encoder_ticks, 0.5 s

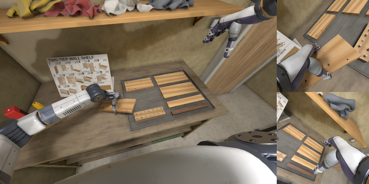R joints 28 108 -2 117 102 -72 27, 425 -413 461, 0 0 -100, 100 0 0, 96, tips 15 -12 123, 21 106 124, 4 106 125, -13 107 122, -28 104 102. L joints 56 34 -79 102 53 -60 44, 492 35 71, -27 -10 -96, -86 48 19, 96, tips 16 4 125, 21 -114 117, 4 -114 122, -13 -114 117, -28 -108 100. Torso joints 798. Base. Head -14 52. Camera 124 -18 663, 60 -15 -79, -24 -97 0
2366,3279,2030,3382,3204,1227,2352,96,15,-12,123,21,106,124,4,106,125,-13,107,122,-28,104,102,2687,2438,1151,3211,2650,1362,2553,96,16,4,125,21,-114,117,4,-114,122,-13,-114,117,-28,-108,100,798,0,0,2048,1890,2640

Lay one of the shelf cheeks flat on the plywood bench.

2364,3280,2032,3380,3204,1226,2350,96,15,-12,123,21,106,124,4,106,125,-13,107,122,-28,104,102,2587,2634,1133,3384,2409,1435,2597,89,14,-55,118,20,-89,122,5,-83,124,-12,-104,121,-28,-108,100,797,0,0,2048,1891,2640
